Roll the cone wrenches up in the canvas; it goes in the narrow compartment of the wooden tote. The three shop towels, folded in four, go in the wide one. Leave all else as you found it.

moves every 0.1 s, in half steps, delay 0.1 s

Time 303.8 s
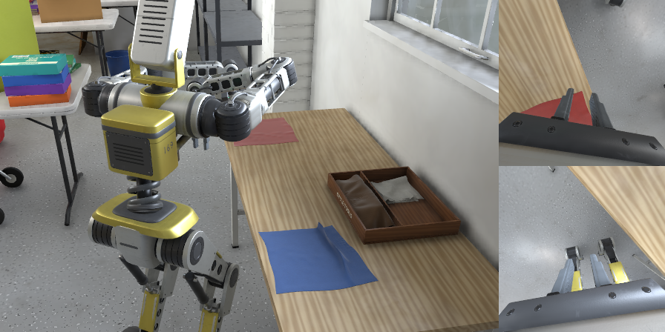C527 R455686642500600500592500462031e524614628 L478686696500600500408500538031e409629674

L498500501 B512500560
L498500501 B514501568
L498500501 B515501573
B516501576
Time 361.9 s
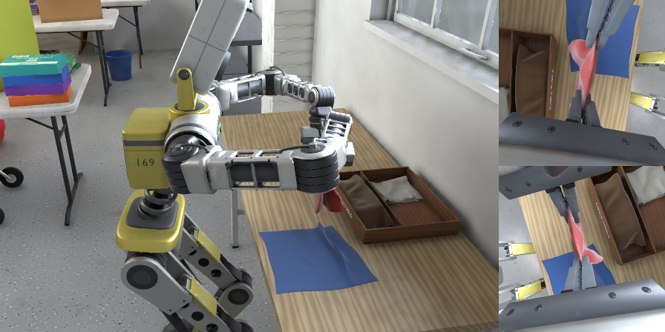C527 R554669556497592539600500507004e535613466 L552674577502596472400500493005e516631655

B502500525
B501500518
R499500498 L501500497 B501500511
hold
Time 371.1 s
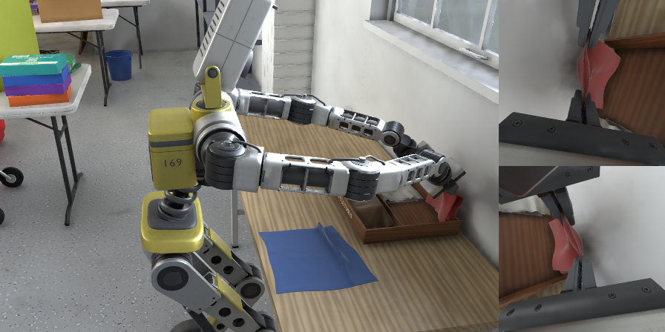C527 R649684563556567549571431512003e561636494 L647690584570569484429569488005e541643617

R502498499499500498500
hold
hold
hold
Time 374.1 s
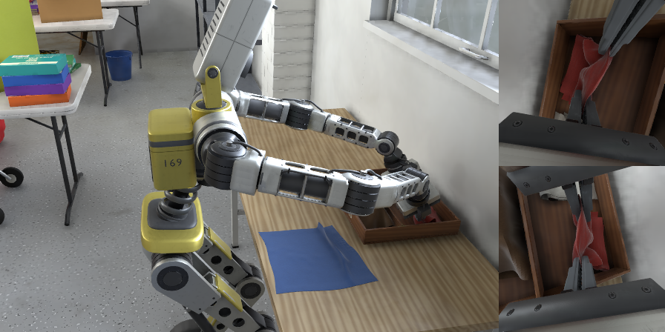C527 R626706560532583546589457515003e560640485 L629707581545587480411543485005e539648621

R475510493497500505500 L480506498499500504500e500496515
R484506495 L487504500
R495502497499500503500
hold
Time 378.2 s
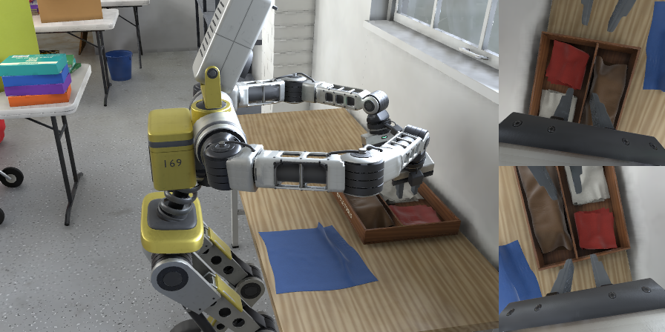C527 R610679549514593534596479516032e558621474 L605678580524595480404521484032e536632637

R500502500
L500500500
hold
B497500495
B487500482
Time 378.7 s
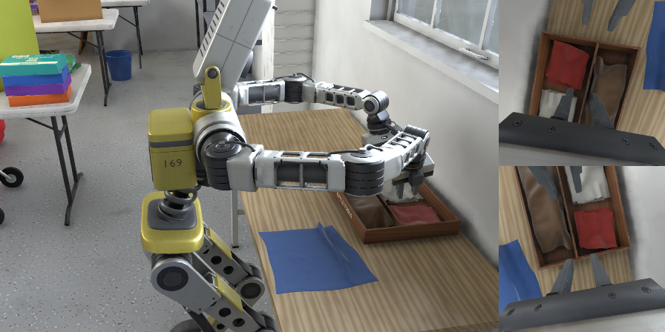C527 R610679549515593534597479516032e558621473 L605679579524595479404521484032e536632637

B474501464
R497496497 L497496497500500500500 B463502449
L497498497 B457502440
R499498498 L499500498 B457502439
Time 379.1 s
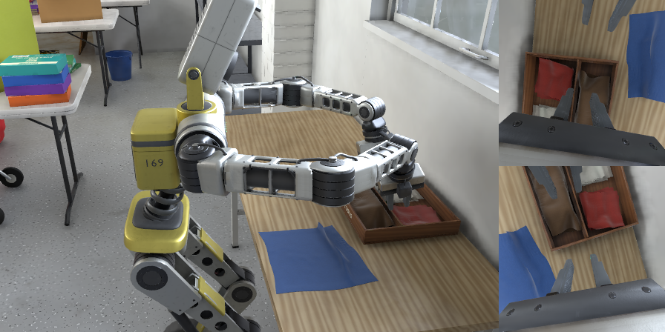C527 R595679527519593531598479502032e533621460 L594678559521595476402521497032e534632625

B462502446
B472501460
B485501479
R503504503 L503502503
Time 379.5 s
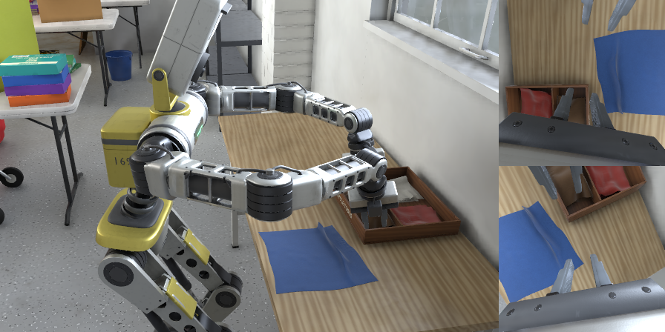C527 R578678510523593529597479490032e508621451 L581678541518595474403521510032e530632614

hold
hold
hold
hold
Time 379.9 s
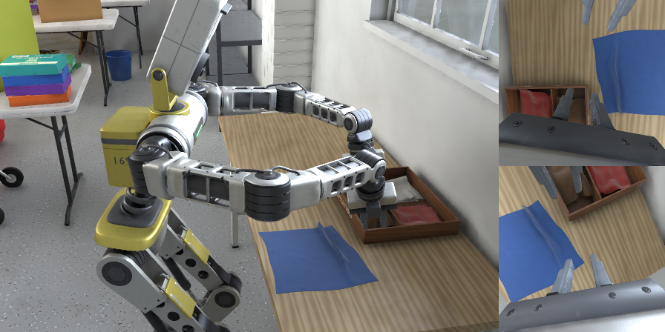C527 R579679511523593529597479491032e509621452 L582678542518595474403521509032e530632615

hold
R482512491493496504500 L474512510504494505500
R467524481485492507500 L450524522509490510500
R459528477482490510500 L439530527512488513500
R460528479484490509500 L439530525512486513500
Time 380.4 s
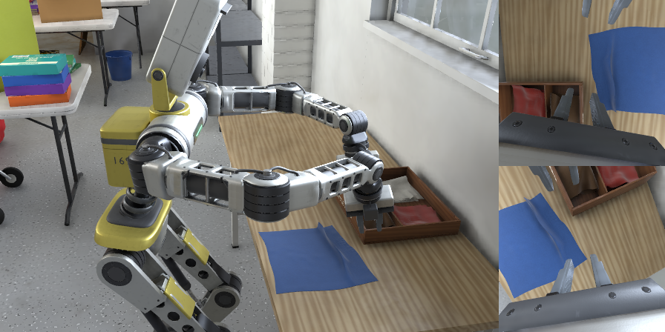C527 R575682508519595523598482496032e508621450 L575682545515597479401516505032e530633619

R460530479484490509500 L439530525512486513500
R459530477483490512500 L439530525512486513500
R459528477483488512500 L439530525512486511500
R460528479485488511500 L441530525512488511500e496502514
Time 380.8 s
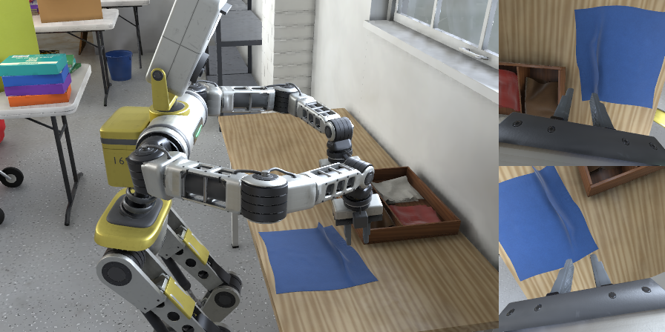C527 R566688503510599512599490505032e508621449 L562688550508599489400507496032e528635623

R460530479485490511500 L443530524514488510500
R461532483486492510500 L446530521511488509500
R466532485490494507500 L452534515509490508500
R471536488494496506500 L461536510506494506500
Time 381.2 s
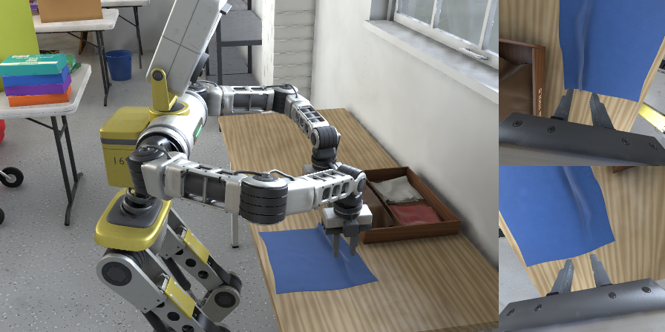C527 R558695500502600502599498513032e507622448 L550695555502600498401501487032e527637625

R474538491497498503500 L470538503
R477540494 L477540499
R478540496 L478542496
R480538498 L480538496
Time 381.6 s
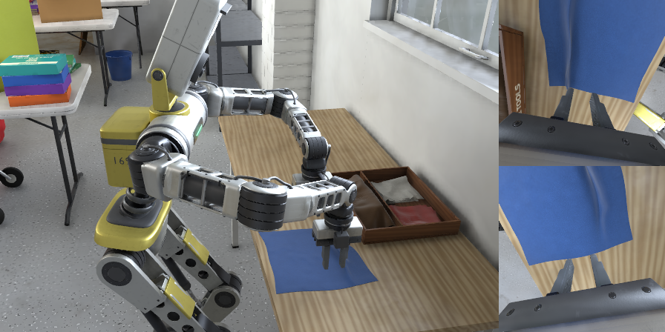C527 R552703498500600500599500514032e506625447 L544703556500600500401500485032e527641625

R489524499 L489524497
R496510499 L496508499
hold
hold
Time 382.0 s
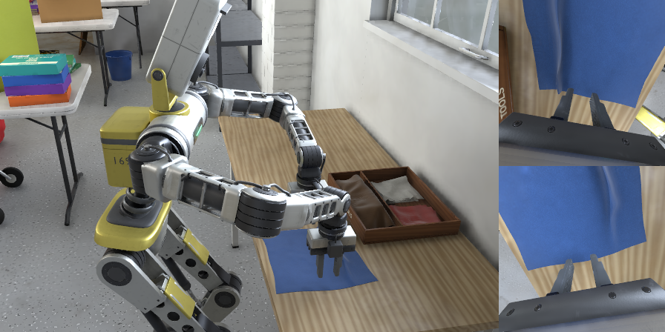C527 R550707498500600500599500514032e506627446 L542707555500600500401500486032e526643625

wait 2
R502498499 L502500499
hold
R503498501 L502500499
hold
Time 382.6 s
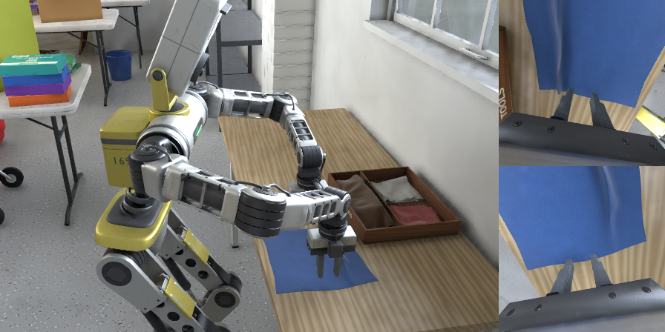C527 R550707497500600500599500514032e506627446 L542707555500600500401500486032e526643625

hold
hold
R500514500 L500514500
R500528500e504506505 L502526499
R498534501 L503532501
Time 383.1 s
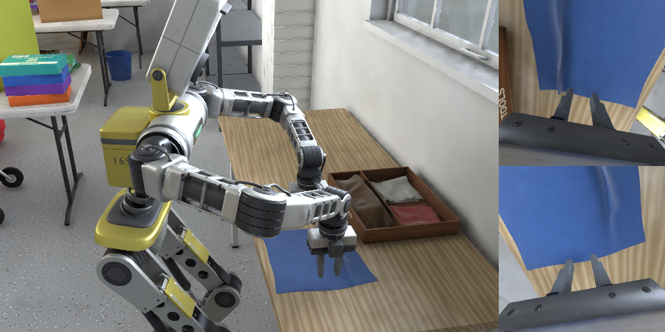C527 R550709498500600500599500514032e506628447 L542709555500600500401500486032e526644625

R500528500 L502528499
R500522500 L500524500
R500516500 L500516500
R498512501 L500512500
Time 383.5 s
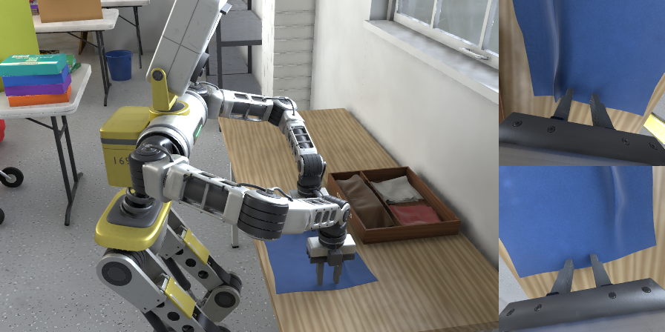C527 R550715498500600500599500514032e507630448 L542715555500600500401500486032e526647624

R500510500 L500508500
L500506500
hold
hold
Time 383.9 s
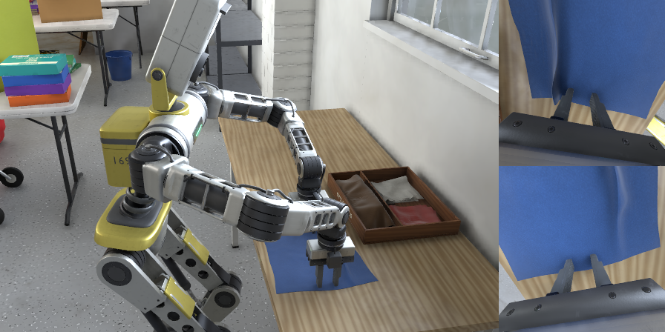C527 R550716498500600500599500514032e507630448 L542716555500600500401500486032e526647624

R500504500500500500496 L500504500500500500497
hold
hold
hold
R500504500501500502495 L500504500500500500494
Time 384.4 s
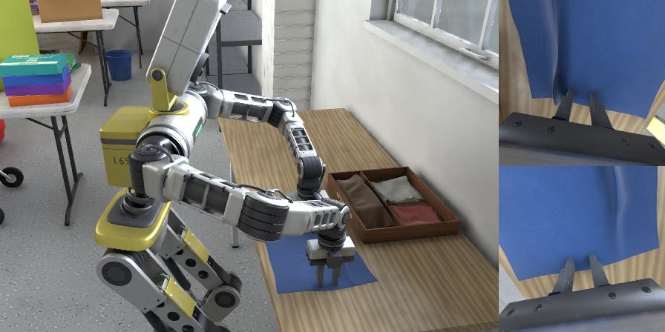C527 R550716498500600500599500514028e507630448 L542716555500600500401500486029e526647624

hold
hold
hold
R500504500500500500495 L501504502500500500495
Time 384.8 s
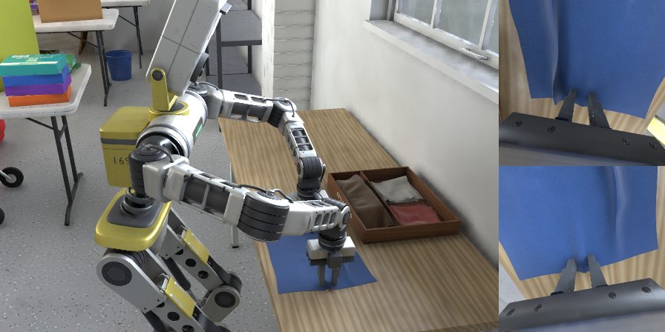C527 R550716498500600500599500514023e507630448 L542716555500600500401500486024e526647624

hold
hold
hold
R499504498500500500495 L501504502501500502495
hold
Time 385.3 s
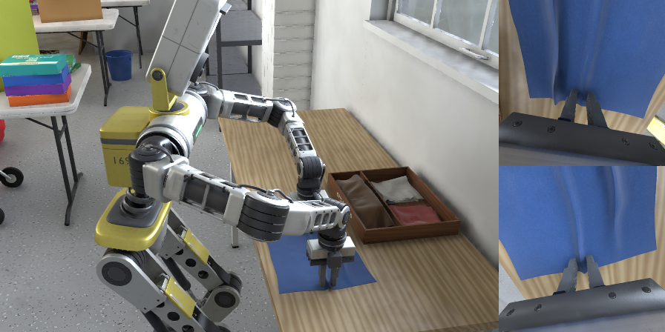C527 R550716498500600500599500514014e507630448 L542716555500600500401500486014e526647624

hold
hold
R499504498500500500496 L500504500500500500496
hold
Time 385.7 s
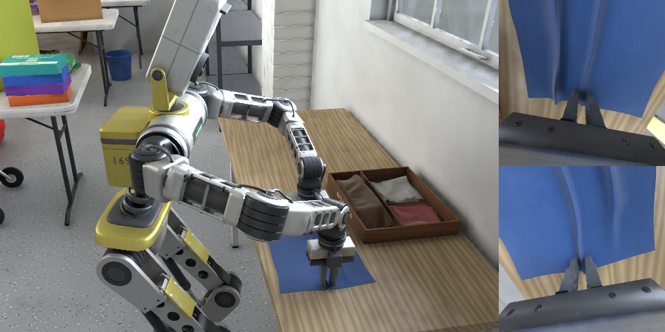C527 R550716498500600500599499514010e507630448 L542716555500600500401500486010e526647624

hold
hold
R499504498501500502497 L499504503500498500497
hold
R500504500500500500504 L500504500500500500504
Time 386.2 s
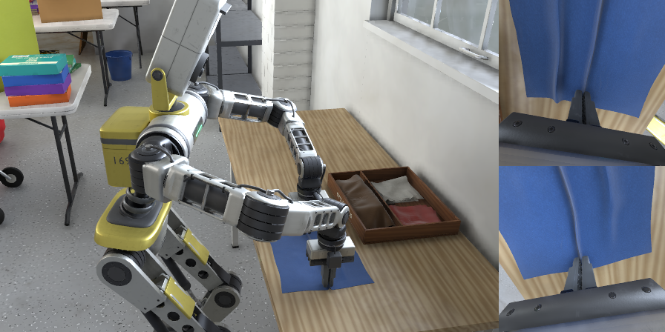C527 R550716498500600500599500514004e507630448 L542716555500600500401500485003e525647624

hold
R499504498498500501495 L501504502500500500495
hold
hold
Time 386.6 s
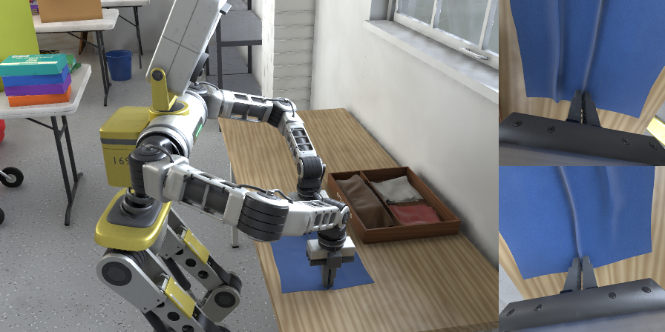C527 R550716498500600500599500514002e507630448 L542716555500600499401500486005e525647624

hold
hold
hold
hold
